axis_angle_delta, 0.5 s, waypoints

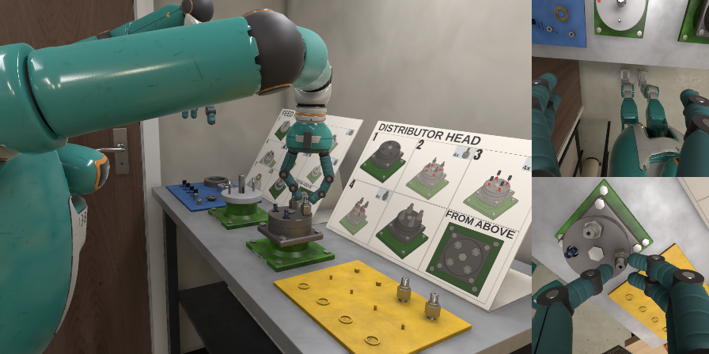R 560 -94 136, 0 1 -100, 77 -64 -1, 15, tips 0 -16 145, 12 16 146, -12 15 146. L 432 173 275, 0 0 -100, 0 -100 0, 126, tips 0 75 145, 12 -74 147, -12 -74 147. Base. Camera 109 -726 355, 48 85 -23, 87 -49 2

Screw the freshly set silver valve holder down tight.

right position: 0.6 -0.2 -0.1; rotation: -0.01 -0.02 1.00 62.8; gripper: 1.5; thumb: 0.0 0.0 0.0; index: 0.0 0.0 0.0; middle: 0.0 0.0 0.0
left position: 0.0 0.0 0.0
base: 0.0 0.0 0.0
